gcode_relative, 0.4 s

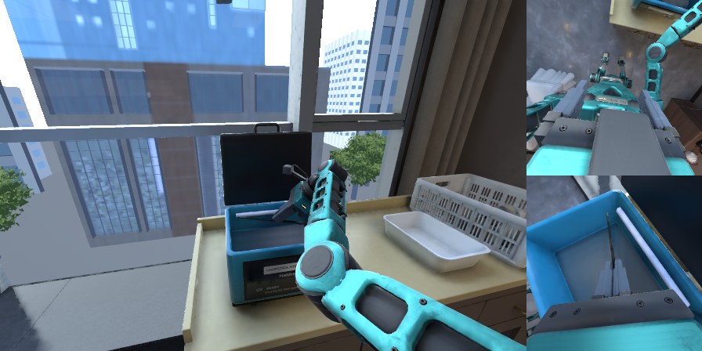R 657 -184 186, 34 57 -75, 91 -39 12, 6. L 283 23 592, 0 0 -100, 0 -100 0, 94. Camera 131 -20 522, 92 -20 -34, -21 -98 0

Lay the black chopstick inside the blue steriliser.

T1 G91 G1 X0.0 Y-1.4 Z-55.0 A0.0 B0.0 C0.0 S0.3
